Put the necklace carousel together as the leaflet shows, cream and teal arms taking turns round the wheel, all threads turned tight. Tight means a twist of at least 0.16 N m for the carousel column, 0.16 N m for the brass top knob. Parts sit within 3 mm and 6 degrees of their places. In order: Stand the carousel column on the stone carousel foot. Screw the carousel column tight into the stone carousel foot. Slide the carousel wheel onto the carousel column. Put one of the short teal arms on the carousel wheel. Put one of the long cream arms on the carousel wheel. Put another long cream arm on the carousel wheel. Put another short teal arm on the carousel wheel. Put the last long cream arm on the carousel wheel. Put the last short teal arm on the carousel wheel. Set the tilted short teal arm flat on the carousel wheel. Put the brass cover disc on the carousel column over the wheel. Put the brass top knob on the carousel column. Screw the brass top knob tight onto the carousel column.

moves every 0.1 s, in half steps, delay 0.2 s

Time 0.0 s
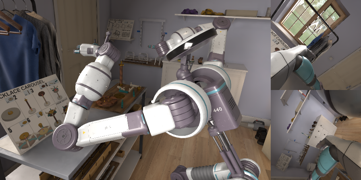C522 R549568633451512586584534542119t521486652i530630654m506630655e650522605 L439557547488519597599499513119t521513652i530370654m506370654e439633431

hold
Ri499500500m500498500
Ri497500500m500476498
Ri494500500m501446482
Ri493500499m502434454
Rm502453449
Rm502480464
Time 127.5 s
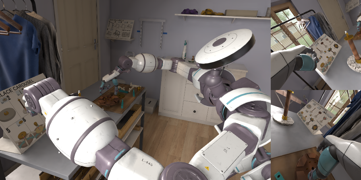C522 R463641579491600497409491459054t521506653i521608655m508554593e595598637 L413603418477594524566533432000t545404617i540364650m507451581e533594328

R531508553490462514500t500510500i500489500
R531508553490464512500t500510500i500489500
R529510550490466510500t500509500i500495500
R521516537491476508500t500498500i500499500
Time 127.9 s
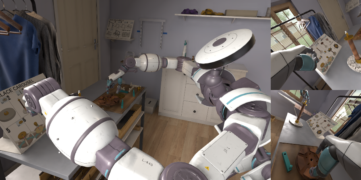C522 R469642589484598488424480438034t521520653i522594655m508554593e606596638 L413603417477594524566533432000t545404617i540364650m507451581e533594328

R512520522495484505500t500506499i501491499m500500499
R506516509t500500499i500499500m500500501
Rt500504500i500499500m500500501
R500500498t501509499i501492499m500500499
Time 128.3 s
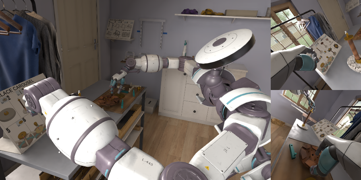C522 R472645594481596481434474430025t521525653i522587654m509554592e608595639 L413603417477594523566533432000t545404617i540364650m507451581e533594328

R500500498t500500501i500501500m500501500
Rt500499500
Rm500500501
hold
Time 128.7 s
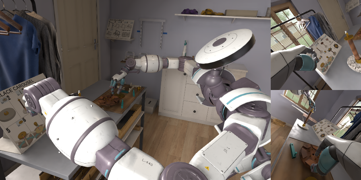C522 R472645594482597481434474430024t521527653i522588654m509555593e608596639 L413603417477594523566533432000t545404617i540364650m507451581e533594328

R500508500
R500522500
R500532500500498498500
R500532500
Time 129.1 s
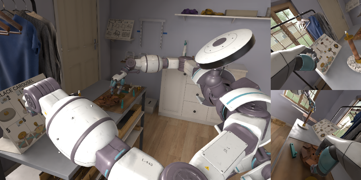C522 R472647594482597481434474430025t521526653i522590654m509554593e608596639 L413603417477594523566533432000t545404617i540364650m507451581e533594328

R500528500
R500524500
R500518500
hold
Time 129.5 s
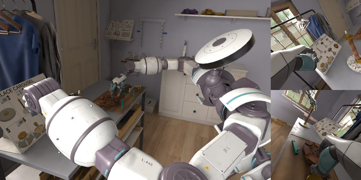C522 R472653594483597481434474429025t521526653i522590654m509554593e607597639 L413603417477594523566533432000t545404617i540364650m507451581e533594328

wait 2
Rt500503500i500497500
Rt500506500i501494500
Rt500509500i501491500
Rt500510500i501489500
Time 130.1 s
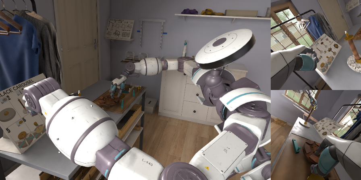C522 R472654594483597481434474429024t521528653i522589655m509554593e607597638 L413603417477594523566533432000t545404617i540364650m507451581e533594328

R500504502t501506499i501492498m500500499
Rt502517495i503481494m500500496
Rt503528490i505472490
Rt502528490m500500496
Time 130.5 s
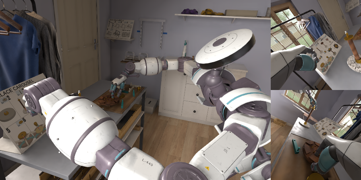C522 R472653594482596481434474430015t522533653i523583654m509554592e607597639 L414603417477594524566533432000t545404617i540364650m507451581e533594328

Rt503530490i505472490m500500496
Ri504471490m500500496
Rt502529490i504471490m500500496
Rt503529490m500500496
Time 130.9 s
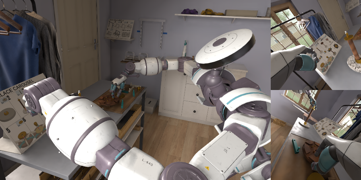C522 R472653594482596480434474430012t522535652i524581654m509554588e607597639 L414603417477594523566533432000t545404617i540364650m507451581e533594328

R500506500
R500502500500500500500m500500496
hold
hold
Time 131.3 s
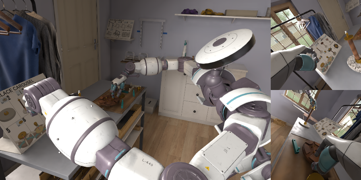C522 R472653594482596481434474430012t521535653i523581654m509554582e607597639 L414603417477594524566533432000t545404617i540364650m507451581e533594328

Rt503527490i505474490m500501498
R498508500
hold
Rt501526491i503472489
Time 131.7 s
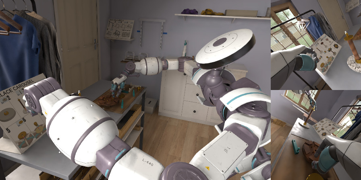C522 R472652595481596480434473430006t523540651i525577654m509555579e607596639 L414603417477594524566533432000t545404617i540364650m507451581e533594328

hold
Rt500517495i501482494
Rt502504499i502496499
Rt502500500i502500500
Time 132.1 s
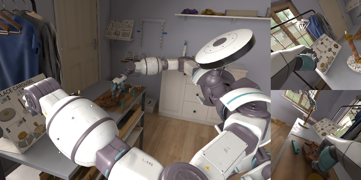C522 R472652594481596480434473430006t522540652i524577654m509555578e607596639 L414603417477594524566533432000t545404617i540364650m507451581e533594328

Rt501500500i501501500
Rt501500499i501502500
Rt500500499
Rt500497499i500506500
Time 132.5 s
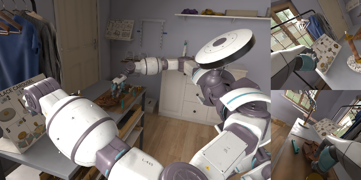C522 R472653595482596480434473430008t524538652i525577654m509555578e607596639 L414603417477594523566533432000t545404617i540364650m507451581e533594328

Rt499491500i498511501m500499505
Rt498491501i497514501m500499507
Ri496513502m500501509
R500504500i498505501m500500508
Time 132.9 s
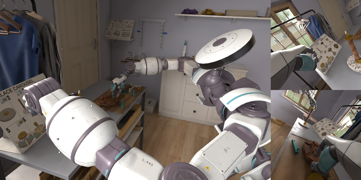C522 R472653594482596480434473430017t523532652i525585654m509555581e607597639 L414603417477594523566533432000t545404617i540364650m507451581e533594328

R500506498t499499501i499498500m500500507
R502510498502500500500i500495500
hold
Ri501496500
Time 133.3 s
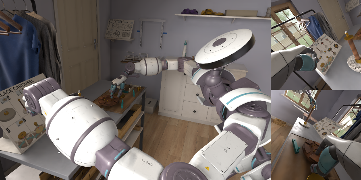C522 R472654594482596480434473430025t522527653i522592655m509555591e607597638 L413603417477594523566533432000t545404617i540364650m507451581e533594328

R500508498i501495499
Ri501494499m500500501
hold
Ri501494500
Ri500496500
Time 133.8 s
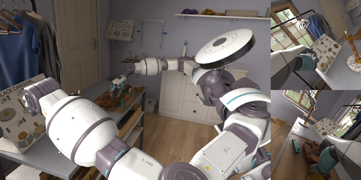C522 R472654594481596481434473430025t521528653i522591655m509554593e607597639 L414603417477594524566533432000t545404617i540364650m507451581e533594328

Rt500504500i501495500
Rt500507500i501492500
Rt500510500i501489500
Rt500504500i502487500
Rt500498500i502490499
Rt500502499
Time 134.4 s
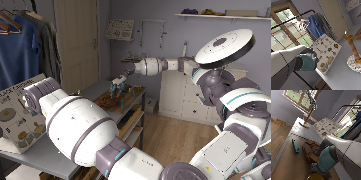C522 R472654594481596481434473430018t521534654i522589656m509555593e607597639 L414603417477594524566533432000t545404617i540364650m507451581e533594328

Rt501513497i503480495m500500497
Rt502524493i504471491m500499496
R502512502t503529491i506467489m500499496
Rt503527491m500500496
Ri505471490m500500496
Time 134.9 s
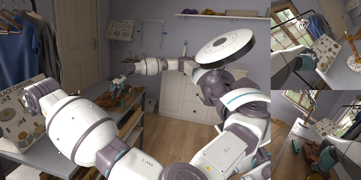C522 R472653594481596480434473430012t521536653i523583655m509554590e607597639 L414603417477594524566533432000t545404617i540364650m507451581e533594328

Rm500500496
Rm500500496
Rm500500496
hold
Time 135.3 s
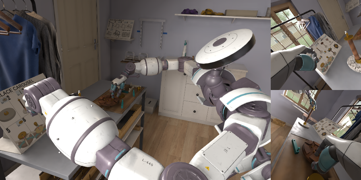C522 R472653594481596480434473430011t521537653i523583655m509554585e607597639 L414603417477594524566533432000t545404617i540364650m507451581e533594328

R500512500t502517495i503481495
R500510500t500504499i500495499m500500501
R500506500t500499500i500501500m500500502
R500504500
R498500498t500499500
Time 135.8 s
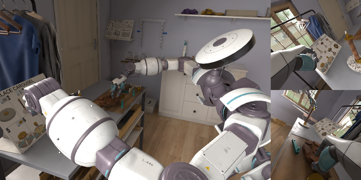C522 R472653594481596480434473430013t521536653i523584655m509554582e607597639 L414603417477594524566533432000t545404617i540364650m507451581e533594328

R493488497503496495500i500501500
R489478496505492495500t500496500i500503500
R487472494507492495500t500492500i499506500m500500504
R489478496505494495500t500491500i499503500m500500506
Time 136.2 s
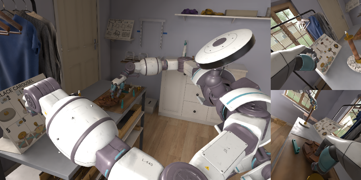C522 R471652594484597482435475428015t521534653i523585655m509554583e605597638 L414603417477594523566533432000t545404617i540364650m507451581e533594328

R493486497t500495500m500500507
Rt500499500
hold
Rm499501502
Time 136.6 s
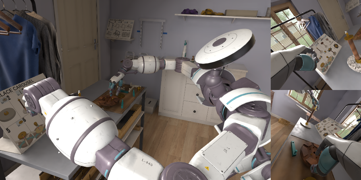C522 R470648593487598484437479425026t521526653i522590655m509554590e602598638 L413603417477594523566533432000t545404617i540364650m507451581e533594328

hold
Rt500498501i500503501
Rt500488502i499514501
Rt500474501i499528500
Rt501468499i500532498
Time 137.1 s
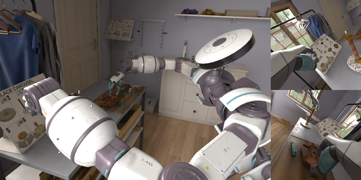C522 R470648593487598484437479425028t521525654i522592656m508555592e602598638 L413603417477594523566533432000t545404617i540364650m507451581e533594328

Rt501472497i501524496
hold
Rt500494498
Ri500502500
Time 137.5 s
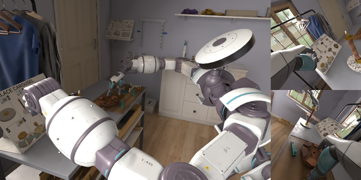C522 R470648593487598484437479425081t522489653i522627653m508555593e602598638 L413603417477594523566533432000t545404617i540364650m507451581e533594328

hold
Rt500507501i500490502
R500502500t500511502i500485502
R500504500502500502500t499513501i499485501
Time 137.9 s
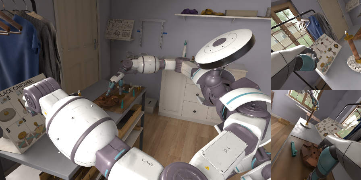C522 R470648593487598484437479425085t522487652i522629653m508555593e602598638 L413603417477594523566533432000t545404617i540364650m507451581e533594328

R500506500t499512500i499489500
R502504500t500511500i500490500
R502504500t500510500i500490496
R500504500t500509498i501490490
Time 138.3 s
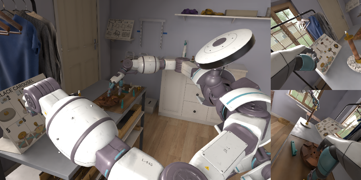C522 R470649593486598485437479425059t521503653i521610655m508555593e602598638 L413603417477594523566533432000t545404617i540364650m507451581e533594328

R500504500t501510491i502490485
R500504500t502511484i503491485
R500504500t502509483i501497492
R500504500t501505490i501497496
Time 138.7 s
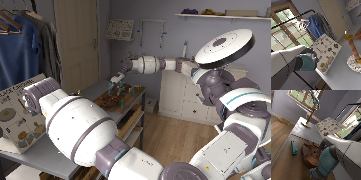C522 R470650593486598485437479425038t522516648i523595641m508555593e602598638 L413603417477594523566533432000t545404617i540364650m507451581e533594328

R500506500t500502497i500501500
R500506500t500505500i500495499m500500498
R500506500t500501498i500499499m501500500
R500506500t500502499i500497498
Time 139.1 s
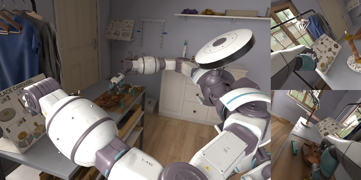C522 R470651593486598485437479425029t524524635i524592636m508555593e602598638 L413603417477594523566533432000t545404617i540364650m507451581e533594328

R500506500t501500499i500501500
R500506500m500500501
hold
R500504500
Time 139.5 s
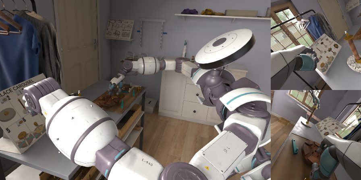C522 R470652593486598485437479425026t524526634i525590635m509555593e602598638 L413603417477594523566533432000t545404617i540364650m507451581e533594328

hold
hold
hold
R500512500498498500500
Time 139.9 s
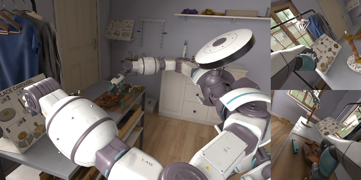C522 R470653593486598485437479425026t525526634i525590635m509555593e602599638 L413603417477594523566533432000t545404617i540364650m507451581e533594328

R500524500496498501500
R500530500
R498524500498500500500
R500512500
R500504500
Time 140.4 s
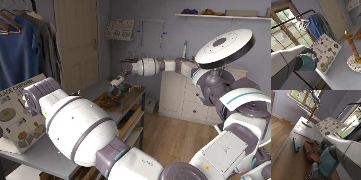C522 R470657593486598483438478425026t525526634i525590635m509555593e601599638 L413603417477594523566533432000t545404617i540364650m507451581e533594328

hold
Rt499502500i500498500
Rt500506500i501495500
Rt500509500i501492500
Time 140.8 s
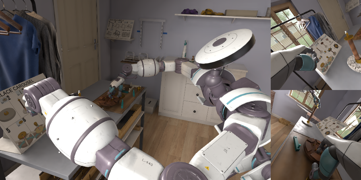C522 R470658593486597483438477425026t524526634i525590635m509555593e601600638 L413603417477594523566533432000t545404617i540364650m507451581e533594328

Rt500511499i501490500
Rt500504500i501495500
Rt500496499i500499500
R500504500t501502497i501493497m500500498
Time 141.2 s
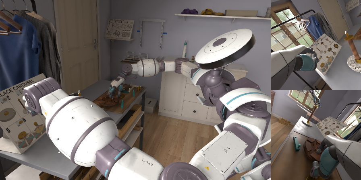C522 R470658593486597482438477425016t524533635i526583636m509555593e601599638 L414603417477594523566533432000t545404617i540364650m507451581e533594328

Rt501510495i502487494m500499496
Rt501517493i503484492
Ri503485493m500500496
Rt502519492i503482493m500500496
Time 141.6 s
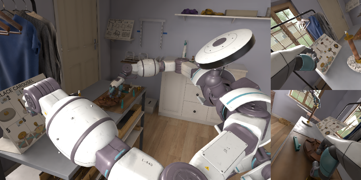C522 R470658593486597483438478425015t524532633i526580634m509554590e601600638 L413603417477594523566533432000t545404617i540364650m507451581e533594328

Rm500500496
Rm500500496
Rt502520491m500500496
R500496500
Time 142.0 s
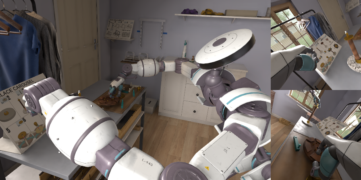C522 R470658593486597483438478425014t524532634i526580634m509554585e601600638 L413603417477594523566533432000t545404617i540364650m507451581e533594328

R500488500m500500496
R500480500
R500474500
R500474500m500502498
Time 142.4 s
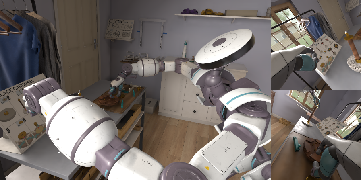C522 R470656593486598483438478425014t524532635i526580635m509554580e602599638 L413603417477594523566533432000t545404617i540364650m507451581e533594328

R500474500
R500476500
R500478500
R500484500
